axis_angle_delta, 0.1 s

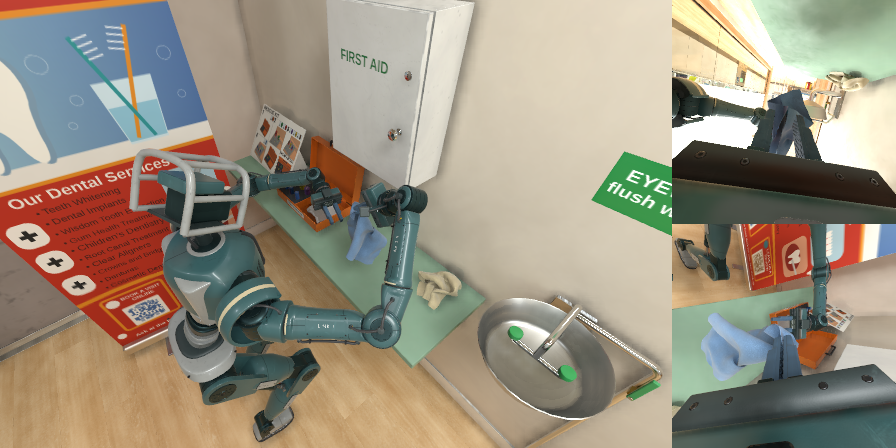R 436 -156 342, -10 78 -61, -7 61 79, 2. L 462 5 170, -22 -93 -31, 97 -23 0, 26. Base. Camera -4 -684 935, 41 60 -69, 81 -59 -4

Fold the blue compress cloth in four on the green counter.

right position: -0.1 -0.1 -0.1; rotation: -0.01 0.00 1.00 5.1; gripper: 0.0
left position: 0.0 -0.7 0.1; rotation: -0.17 0.00 -0.99 1.3
base: 0.0 0.0 0.0
